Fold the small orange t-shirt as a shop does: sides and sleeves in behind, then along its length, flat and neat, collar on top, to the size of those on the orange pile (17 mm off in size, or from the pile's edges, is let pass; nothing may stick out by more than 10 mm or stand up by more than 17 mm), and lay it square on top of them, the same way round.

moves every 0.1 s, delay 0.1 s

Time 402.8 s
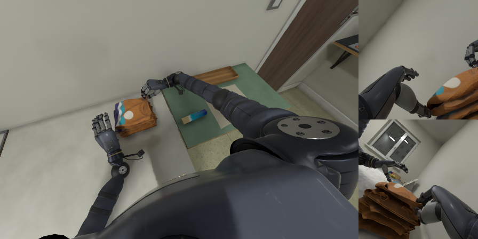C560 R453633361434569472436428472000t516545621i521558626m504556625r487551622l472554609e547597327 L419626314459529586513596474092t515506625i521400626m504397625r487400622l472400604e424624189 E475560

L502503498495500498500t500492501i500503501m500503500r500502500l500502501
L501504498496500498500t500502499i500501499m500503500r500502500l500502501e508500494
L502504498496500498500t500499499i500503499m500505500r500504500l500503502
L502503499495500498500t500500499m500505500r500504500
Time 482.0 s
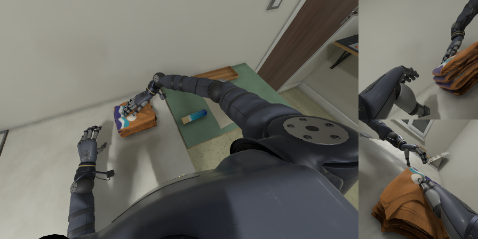C560 R447649346485597482411479460029t556604574i527644597m504653602r482645598l460623585e542588332 L404640304489558581508582443082t515502624i521404625m504405625r487404622l473405607e440623179 E475560

R497500498
R497500498
R498500498
R498500499r500501500
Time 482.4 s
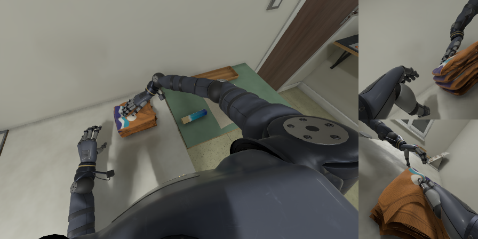C560 R446648345485597482411479460029t556604574i527644597m504653602r482644598l460623585e541588332 L404640304489558581508582443082t515502624i521404625m504405625r487404622l473405607e440623179 E475560

R499499499
R499496499
R500493500500500499500
R500490500
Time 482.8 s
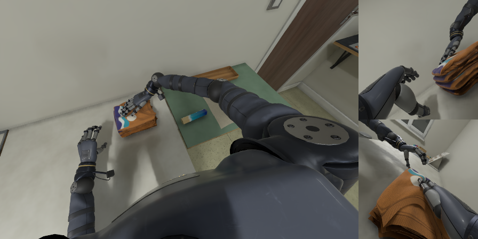C560 R445647344485597482411479460029t556604574i527644597m504653602r482645598l460623585e541588332 L404640304489558581508582443082t515502624i521404625m504405625r487404622l473405607e440623179 E475560

R500488500501500498500
R500487500
R500485501501499498500
R501485501501499498500
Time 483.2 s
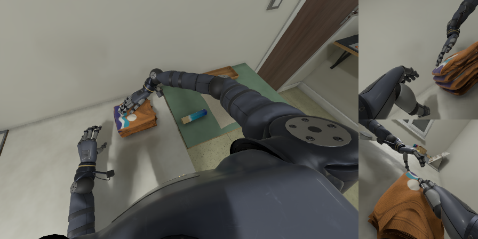C560 R446642345488598483410482460029t556604574i527644597m504653602r482645598l460623585e542585333 L404640304489558581508582443082t515502624i521404625m504405625r487404622l473405607e440623179 E475560

R501485501502500498500
R502484502502500497500
R503483504503500496500
R504482505504500496500
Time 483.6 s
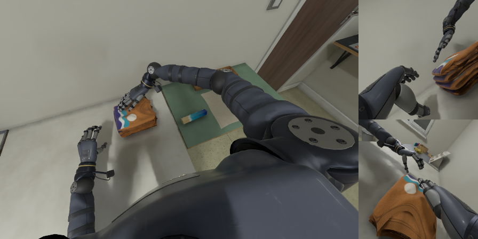C560 R446635346492599486410487459029t556604574i527644597m504653602r482645598l460623585e543580336 L404640304489558581508582443082t515502624i521404625m504405625r487404622l473405607e440623179 E475560

R503484504503499497500
R503489503502499497500
R502494501
hold
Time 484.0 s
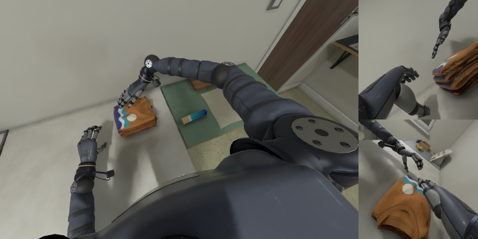C560 R448629347497599490410493457029t556604574i527644597m504653602r482645598l460623585e543575338 L404640304489558581508582443082t515502624i521404625m504405625r487404622l473405607e440623179 E475560

hold
L499499500500501500500
L498498501500503500500i500501500
R501500501 L497497503499506500500e474494499
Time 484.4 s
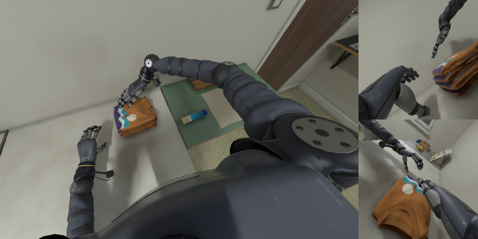C560 R448629347497599490410493457029t556604574i527644597m504653602r482645598l460623585e543575338 L404640304490558581507582443082t515502624i521404625m504405625r487404622l473405607e439623179 E475560

R502501501500500501500 L496496505498509500500t500499500m500501500r500501500
R503501501 L495495507497511500500
R504501501499500501500 L495495509497513500500i500501500l500499500
R504501501 L496495509497515500500
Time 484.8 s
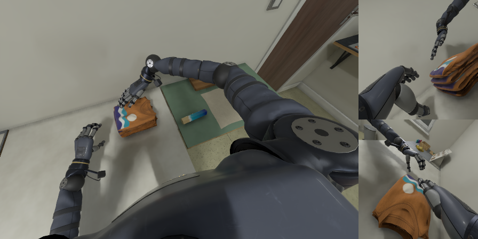C560 R449629348496599490410492457029t556604574i527644597m504653602r482645598l460623585e544575338 L403638306502560580498580440081t515501624i521405625m504405625r487405622l473405607e425620179 E475560

R505502501 L496495510497515500500t500499500m500501500r500501500
R504502501499500501500 L497495511496514501500
R504502501 L498495511496514501500i500501500m500501500r500501500
R504502501499500501500 L499496512496514501500r500501500e470487521
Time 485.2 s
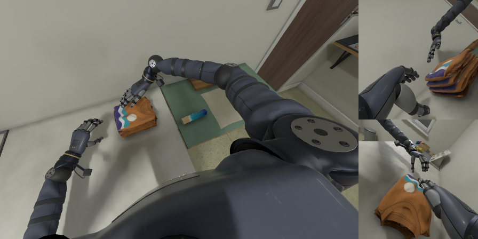C560 R451630348495599489410490458029t556604574i527644597m504653602r482645598l460623585e546576338 L402636311519565574484576438079t515500624i521406625m504406625r487405622l472405607e408615185 E475560

R504501501 L500497512496514501500t500499500i500501500m500501500r500501500l500501500e474488523
R503501501499500501500 L500497513497514501500e478490525
R502502500 L500497514497514502500t500498500i500502500r500501500e482492528
R502502500500501501500 L502498515496515503500t500499500i500501500m500501500r500501500e484492532
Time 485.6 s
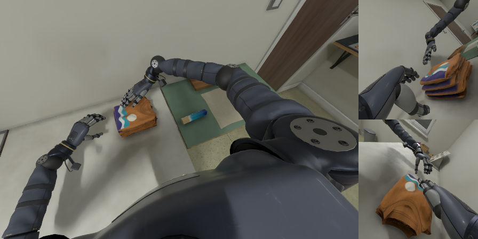C560 R452631349493599487410488458029t556604574i527644597m504653602r482645598l460623585e548577338 L402635316533569565469573439077t515499624i521407625m504407625r487406622l473406607e397610195 E475560

R502502501500501501500 L505498517496516503500t500498500i500502500r500502500l500501501
R502502501499500501500 L508499520496516503500t500499500m500502500l500503501
R502502500 L509500521495516503500t500498500m500501500l500502501
R501502500499500501500 L510501520495515504500t500499500m500501500
